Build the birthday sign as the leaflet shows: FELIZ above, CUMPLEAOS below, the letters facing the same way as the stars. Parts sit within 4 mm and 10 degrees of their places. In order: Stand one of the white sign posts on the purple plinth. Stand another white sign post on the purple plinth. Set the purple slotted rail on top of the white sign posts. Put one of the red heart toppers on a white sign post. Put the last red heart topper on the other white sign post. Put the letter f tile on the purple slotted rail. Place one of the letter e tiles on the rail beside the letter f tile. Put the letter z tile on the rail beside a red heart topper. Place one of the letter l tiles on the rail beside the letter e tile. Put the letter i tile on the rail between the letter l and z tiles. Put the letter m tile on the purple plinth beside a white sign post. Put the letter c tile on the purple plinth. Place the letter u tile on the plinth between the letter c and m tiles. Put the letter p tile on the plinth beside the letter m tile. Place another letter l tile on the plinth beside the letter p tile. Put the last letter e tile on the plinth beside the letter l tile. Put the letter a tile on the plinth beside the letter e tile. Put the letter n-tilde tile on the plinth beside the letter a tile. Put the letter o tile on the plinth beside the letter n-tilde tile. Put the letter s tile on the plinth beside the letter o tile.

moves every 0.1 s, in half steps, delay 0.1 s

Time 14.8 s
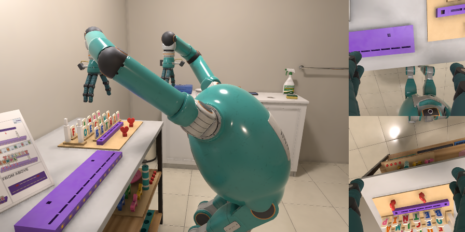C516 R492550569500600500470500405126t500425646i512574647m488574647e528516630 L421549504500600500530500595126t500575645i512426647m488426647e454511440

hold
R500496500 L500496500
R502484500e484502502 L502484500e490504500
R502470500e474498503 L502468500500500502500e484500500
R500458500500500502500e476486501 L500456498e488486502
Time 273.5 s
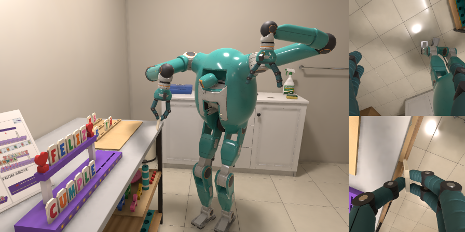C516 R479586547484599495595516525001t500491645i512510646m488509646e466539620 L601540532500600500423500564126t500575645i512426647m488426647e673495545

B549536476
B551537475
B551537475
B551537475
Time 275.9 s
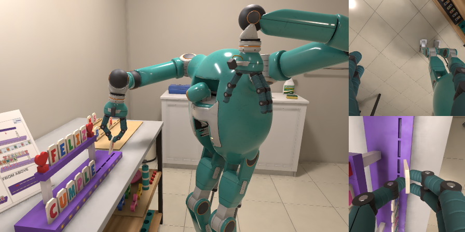C516 R439586479484599500599516498001t500491645i512510646m488509646e447539553 L552540431500600500444500583126t500575645i512426647m488426647e625495423

R493500487501502504500
R486502470502506508500
R480506451501510514500
R474512440502512518500
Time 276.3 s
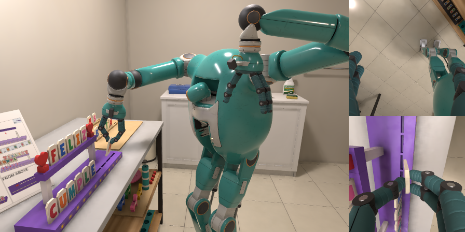C516 R436587473478598501597522494001t500491645i512510646m488509646e450538546 L552540431500600500444500583126t500575645i512426647m488426647e625495423

R473526446502512518500
R476540462501510516500
R484542481
R493534493499502504500
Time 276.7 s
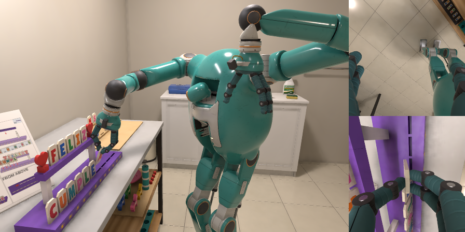C516 R431594464469595505594532488001t500491645i512510646m488509646e457538536 L552540430500600500444500583126t500575645i512426647m488426647e625495423

R496518501
hold
R500500500
hold
hold
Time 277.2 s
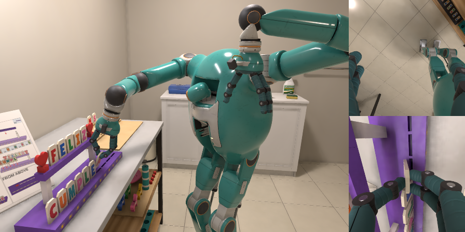C516 R431596464468595504594533487001t500491645i512510646m488509646e457539536 L552540430500600500444500583126t500575645i512426647m488426647e625495423

hold
R500500502
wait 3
R505502497500496500500
R511504496502494500500
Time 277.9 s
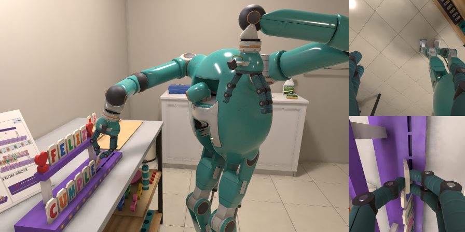C516 R431596464468595504594533488001t500491645i512510646m488509646e457540536 L552540430500600500444500583126t500575645i512426647m488426647e625495423

R509506496
R504504497500498500500
R502504500
R504504501
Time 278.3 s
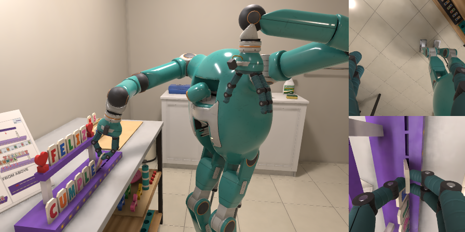C516 R432597463468595504594533491001t500491645i512510646m488509646e458540536 L552540430500600500444500583126t500575645i512426647m488426647e625495423

R504506499
R504506499
R504506499
R502504500
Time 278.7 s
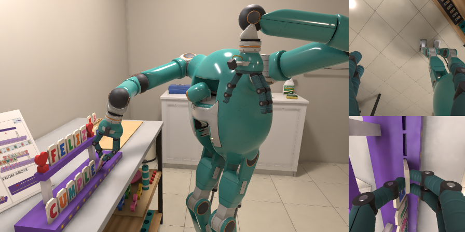C516 R433599463468595504594533491001t500491645i512510646m488509646e458541536 L552540430500600500444500583126t500575645i512426647m488426647e625495423

R490502502
R476500505i500493497
R474502503
R478504502
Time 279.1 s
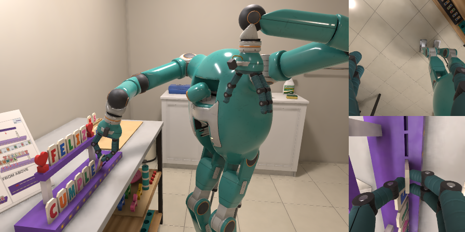C516 R430599464468595504594532491002t500491645i512510646m488509646e458541536 L552540430500600500444500583126t500575645i512426647m488426647e625495423

R484508501
R488508502
R494506501
Ri500495498m500496498
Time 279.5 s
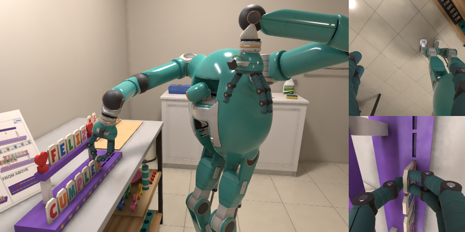C516 R427600464468595504594532491002t500489646i512509645m488508646e458541536 L552540430500600500444500583126t500575645i512426647m488426647e625495423

hold
hold
Rt500504498i500497499m500498499
Rt500499500i500499500m500500501
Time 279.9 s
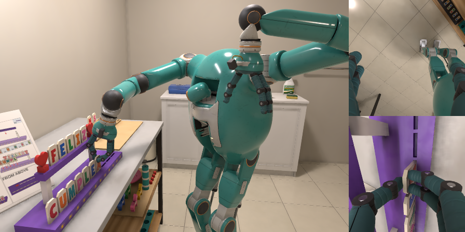C516 R427600464468595504594532491002t500489646i512509645m488509645e458541536 L552540430500600500444500583126t500575645i512426647m488426647e625495423

R498500500t500499500i500501500m500501500
Rt500498500i500503500m500503500
R500498500t500497500i500505500m500504500
R502496500t500491499i500509500m500509500
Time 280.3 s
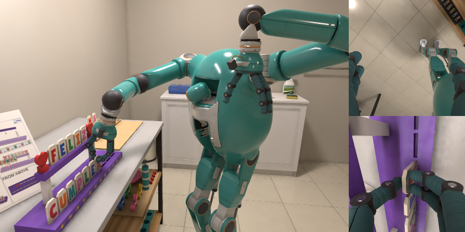C516 R427600464468595504594533491008t500486646i512512645m488511645e458541536 L552540430500600500444500583126t500575645i512426647m488426647e625495423

R504482499t500493500i500508501m500508501
R506464499t500495500i500505501
R508438498
R512420498
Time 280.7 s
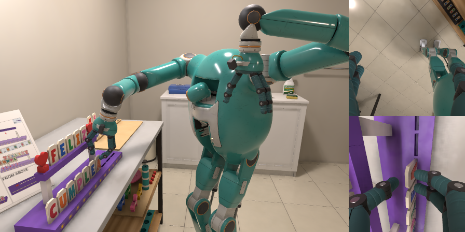C516 R428593464467594504594533491022t500479646i512519646m488519646e457538536 L552540430500600500444500583126t500575645i512426647m488426647e625495423

R514406499500500498500m500501500
R513400505i500501500
R509404525502500498500
R502416549e466450544
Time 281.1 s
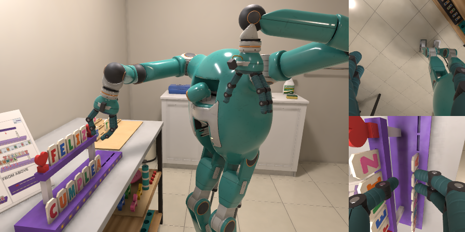C516 R431572466468595503594532491023t500479646i512519646m488519646e454528538 L552540430500600500444500583126t500575645i512426647m488426647e625495423

R493446575500500498500e450450575
R485476595e445454599
R480504604e452470606
R480518604501502496500e462492604
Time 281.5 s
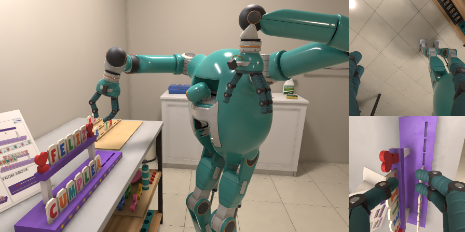C516 R428565485469595503594531491023t500479646i512520646m488519646e443519557 L552540430500600500444500583126t500575645i512426647m488426647e625495423

R480522604
R478524602
R478522602500500498500
R478520602
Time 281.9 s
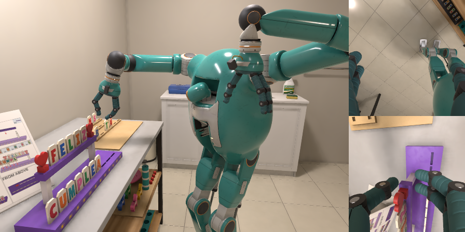C516 R424570507470595503595530490023t500479646i512520646m488519646e438521580 L552540430500600500444500583126t500575645i512426647m488426647e625495423

R478520602502500498500
R480522602
R480522602500500498500
R480520602500502498500
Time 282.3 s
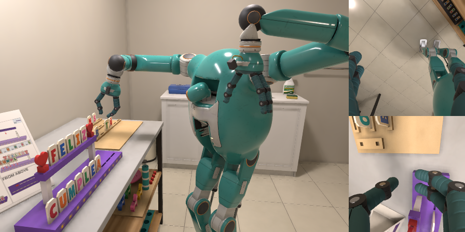C516 R420575530472596503595529490023t500479646i512520646m488519646e439521603 L552540430500600500444500583126t500575645i512426647m488426647e625495423

R480520602
R478520602500500498500
R478520602
R478520602502500498500
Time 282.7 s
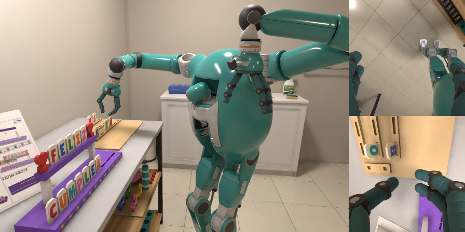C516 R415579552473596503596528489023t500479646i512520646m488519646e447518623 L552540430500600500444500583126t500575645i512426647m488426647e625495423

R480520602
R480520602500500498500
R480520602500500498500
R480522602
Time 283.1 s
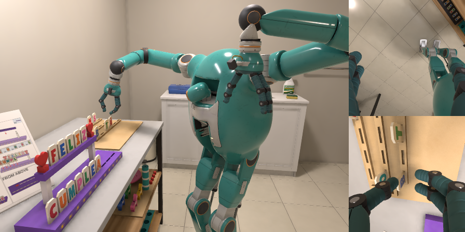C516 R411583574474597503596526489023t500479646i512520646m488519646e457511638 L552540430500600500444500583126t500575645i512426647m488426647e625495423

R478522602500500498500
R479522600
R481528596500502498500
R482536583
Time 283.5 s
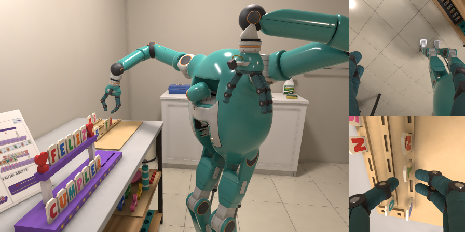C516 R406589596476597503596525489023t500479646i512520646m488519646e467504646 L552540430500600500444500583126t500575645i512426647m488426647e625495423

R489544557
R496548529
R498544511
R498536500
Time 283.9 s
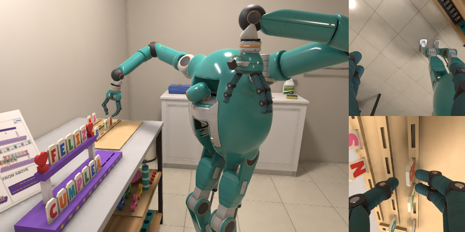C516 R405598604476597503596524488023t500479646i512520646m488519646e467505647 L552540430500600500444500583126t500575645i512426647m488426647e625495423

R500520500
R500506500
hold
hold
R500504498t500506499i500496500m500496500
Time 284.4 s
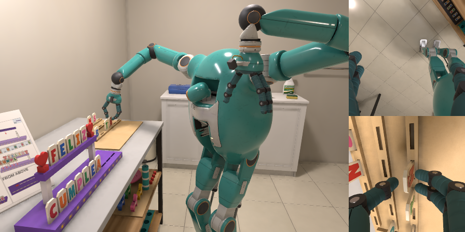C516 R405601604476597503596524488023t500479646i512520646m488519646e466507646 L552540430500600500444500583126t500575645i512426647m488426647e625495423

R500508498
R500506498t500506500i500496500m500496500
Rt500504500i500496500m500496500
Rt500504500i500496500m500496500
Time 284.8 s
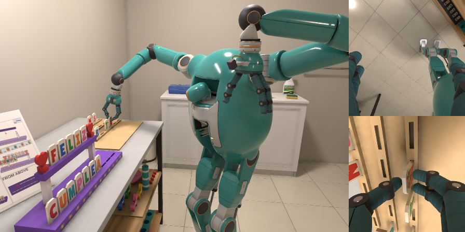C516 R405602604476597503596524488012t500486645i512515646m488515646e466507646 L552540430500600500444500583126t500575645i512426647m488426647e625495423

Rt500505500i500496500m500496500
Rt500505500i500496500m500496500
Rt500505500i500496500m500496500
R502496500t500499500i500495500m500495500
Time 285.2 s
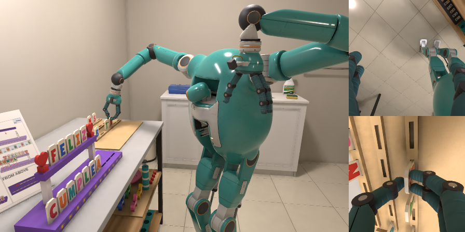C516 R405602604476597503596524488004t500490646i512512647m488511647e466507646 L552540430500600500444500583126t500575645i512426647m488426647e625495423

R504490499t500502499i500499499m500498499
R508486500t500506497i500497498m500497498
R512486500t500511495i500496497m500496497
R514482497t500509496i500495498m500495498
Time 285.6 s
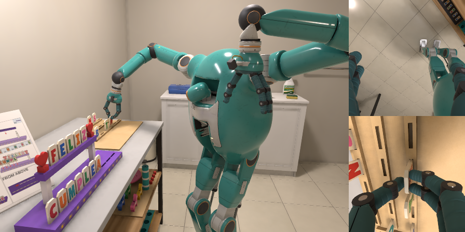C516 R406599604476597503596524488002t500491645i512511646m488511646e467505647 L552540430500600500444500583126t500575645i512426647m488426647e625495423

R512476498i500494498m500494498
R508468498
R504458497
R503442487m500493497
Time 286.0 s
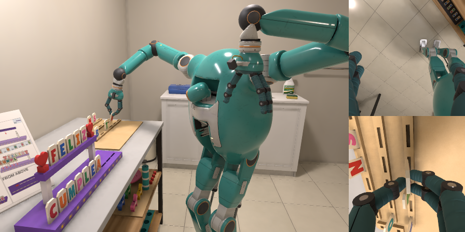C516 R408593603476597503596525488002t500492645i512511646m488511646e470501647 L552540430500600500444500583126t500575645i512426647m488426647e625495423

R507430474
R510432449
R515446423500500502500
R518470407
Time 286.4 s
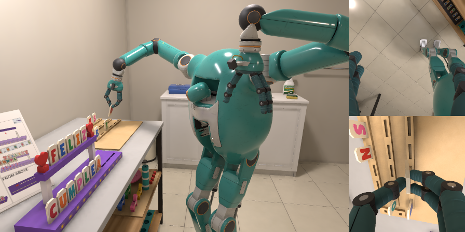C516 R410579593475597503596525488002t500492645i512511646m488510646e470500647 L552540430500600500444500583126t500575645i512426647m488426647e625495423

R520490398
R522500396500500502500e438548453 Le498500500
R520502396
R520504396500500502500
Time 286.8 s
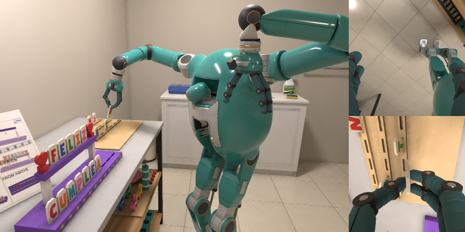C516 R415577570474596503596527489002t500492645i512511646m488510646e457510637 L552540430500600500444500583126t500575645i512426647m488426647e625495423

R522506396
R522504396500500502500
R522504396
R522504396500500502500
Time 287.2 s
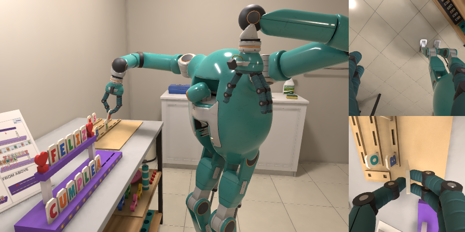C516 R419578548473596504595528489001t500492645i512511646m488510646e445521620 L552540430500600500444500583126t500575645i512426647m488426647e625495423

R522504396
R522504398498500502500
R522506398
R522506398500500502500t500506498
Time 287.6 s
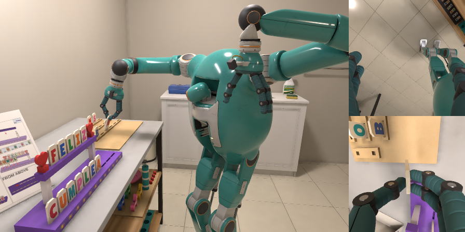C516 R424579525471596504595529489001t500492645i512511646m488510646e438527598 L552540430500600500444500583126t500575645i512426647m488426647e625495423

R520504396500500502500
R520504396e501504396
R522504396498500502500
R522504398
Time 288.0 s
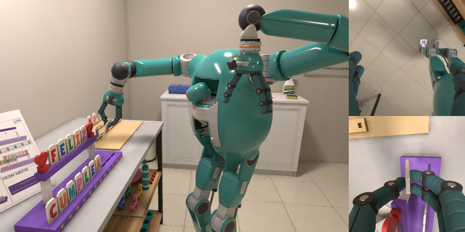C516 R428580502470595504595530488002t500491645i512511646m488510646e439529574 L552540430500600500444500583126t500575645i512426647m488426647e625495423

R522506400500500502500
R521516400501500504500
R515530405
R508548431498500502500
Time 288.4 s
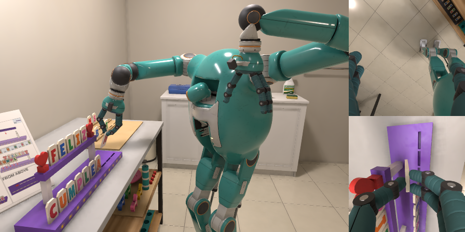C516 R433584481469595505594532488002t500491645i512510646m488510646e445531553 L552540430500600500444500583126t500575645i512426647m488426647e625495423

R500560459
R495558485
R493542495
R496522501
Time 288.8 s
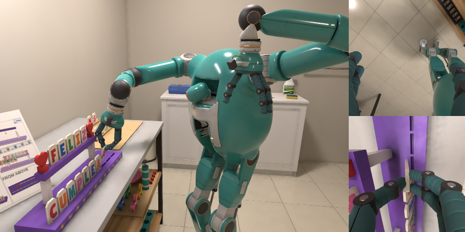C516 R432595475468595505594532488002t500491645i512510646m488510646e449536547 L552540430500600500444500583126t500575645i512426647m488426647e625495423

hold
R500500500
hold
R502500500
R506500501502500500500
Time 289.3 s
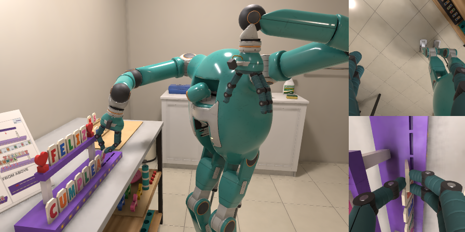C516 R432596475468595504594532488002t500491645i512510646m488510646e449537548 L552540430500600500444500583126t500575645i512426647m488426647e625495423

R512500500504498499500
hold
R504500499
R502504500
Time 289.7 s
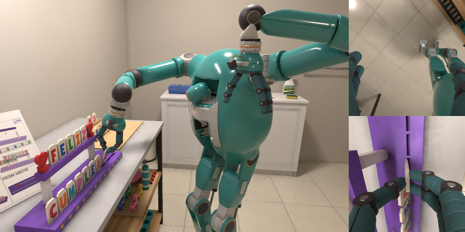C516 R434596475468595505594532489002t500491645i512510646m488510646e449537547 L552540430500600500444500583126t500575645i512426647m488426647e625495423

R504506499
R506506499m500495498
R506504499
R504506501
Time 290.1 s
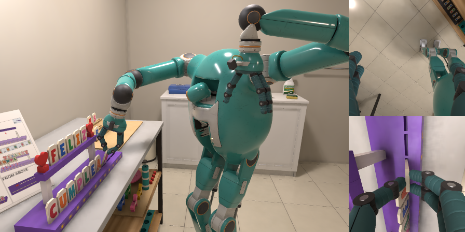C516 R435597475468595505594532489002t500491645i512510646m488510646e449538546 L552540430500600500444500583126t500575645i512426647m488426647e625495423

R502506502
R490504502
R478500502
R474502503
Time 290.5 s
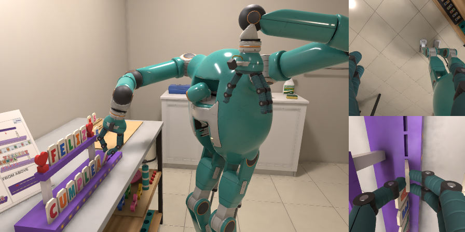C516 R433598476468595506594532490002t500491645i512510646m488510646e449538547 L552540430500600500444500583126t500575645i512426647m488426647e625495423

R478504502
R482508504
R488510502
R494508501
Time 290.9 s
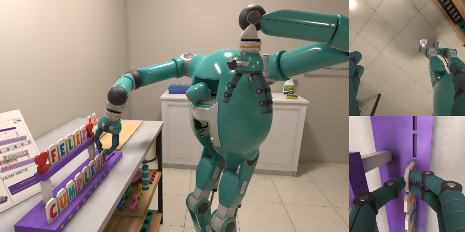C516 R429599476468595505594532489002t500490646i512510646m488509645e449538547 L552540430500600500444500583126t500575645i512426647m488426647e625495423

Rt500509496m500496499
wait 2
R500502500t500505498i500498499m500498500
Rt500499500i500499500m500499500
R500500500t500498500i500501500m500501500
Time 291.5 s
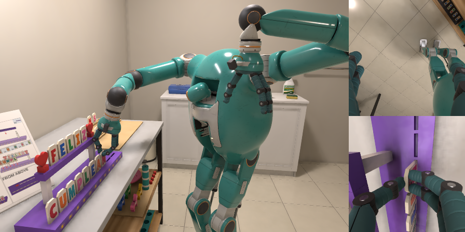C516 R429599476468595505594532489003t500489646i512510646m488510646e449538547 L552540430500600500444500583126t500575645i512426647m488426647e625495423

Rt500497500i500503500m500503500
Rt500497500i500504500m500504500
R500496500t500491499i500509500m500509500
R502482500t500493499i500507500m500506500
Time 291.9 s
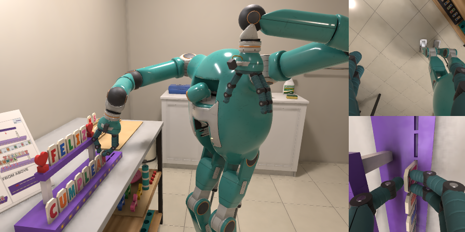C516 R429599476468595505594532489013t500484646i512514646m488514646e449538547 L552540430500600500444500583126t500575645i512426647m488426647e625496423

R506462499i500505501m500505501
R510438498
R512420498500500498500
R512406500
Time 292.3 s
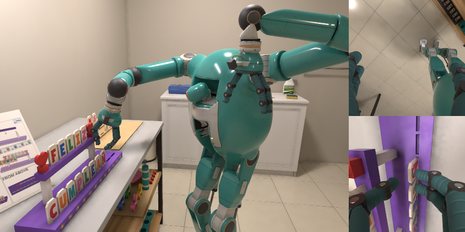C516 R431587476469595505594532489022t500480645i512520647m488519647e448532547 L552540430500600500444500583126t500575645i512426647m488426647e625495423

R511400506e495442503
R499406527500500498500
R483422548e479446545
R463460571501500496500e471460569
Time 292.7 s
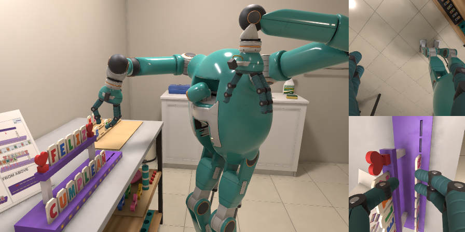C516 R430567481469595505594531489022t500480645i512520647m488519647e445521553 L552540430500600500444500583126t500575645i512426647m488426647e625495423

R452492583e468484584
R447520588e471508590
R444528587500500498500e477514590
R444528587
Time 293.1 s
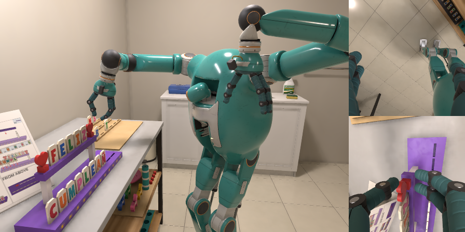C516 R419569500471596505595529489022t500480645i512520647m488519647e439520571 L552540430500600500444500583126t500575645i512426647m488426647e625496423

R445532589500502498500
R444530587499500496500
R446530586
R446530586500500498500
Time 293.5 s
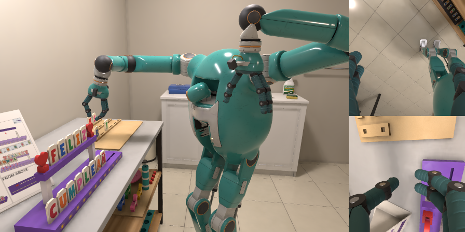C516 R407576519473596504596527489022t500480645i512520647m488519647e438523590 L552540430500600500444500583126t500575645i512426647m488426647e625496423

R446530586
R446530586500500498500
R446532586
R444532587500500498500
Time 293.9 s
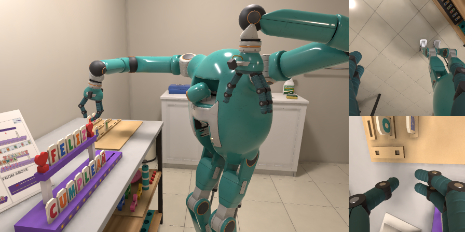C516 R396582538474597504596526489022t500480645i512520647m488519647e440524604 L552540430500600500444500583126t500575645i512426647m488426647e625496423

R446532584
R449538582498500498500
R455544572
R471548549
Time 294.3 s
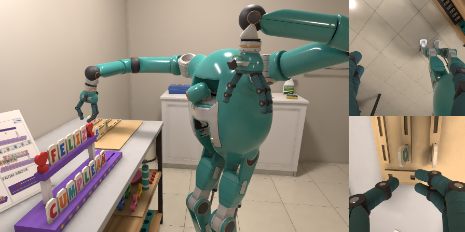C516 R385591555476597503596524489022t500480645i512520647m488519647e442526614 L552540430500600500444500583126t500575645i512426647m488426647e625496423

R486550523500500500500
R495546507
R498536500
R500520500
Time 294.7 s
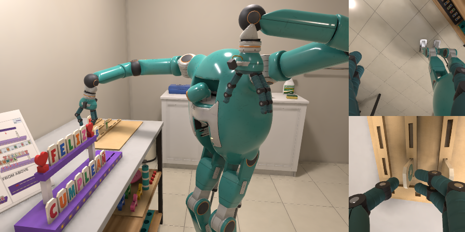C516 R383600558476597503596524489022t500480645i512520647m488519647e443530614 L552540430500600500444500583126t500575645i512426647m488426647e625496423

hold
hold
hold
R496506499t500504500i500496500m500496500
R494508499500502500500i500495500m500495500
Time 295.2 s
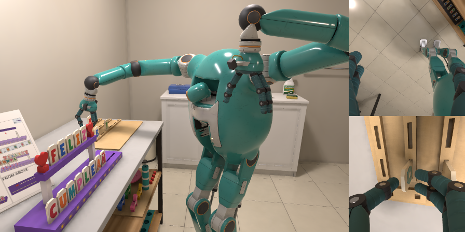C516 R383601558476597503596524489022t500480645i512519647m488519647e443531614 L552540430500600500444500583126t500575645i512426647m488426647e625495423

R496506501t500504500i500495500m500495500
R498502500t500504500i500495500m500495500
Rt500504500i500495500m500495500
Rt500504500i500495500m500495500
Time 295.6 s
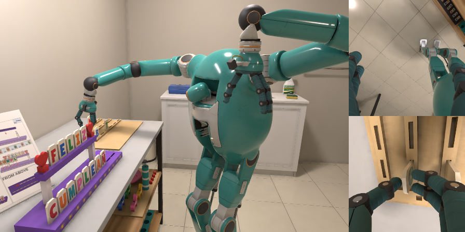C516 R382602558476597503596524488011t500485645i512513647m488513647e442532613 L552540430500600500444500583126t500575645i512426647m488426647e625495423

Rt500504500i500495500m500494500
Rt500504500i500495500m500494500
R502496500t500501500i500499500m500499500
R504490499t500503498i500497498m500497498
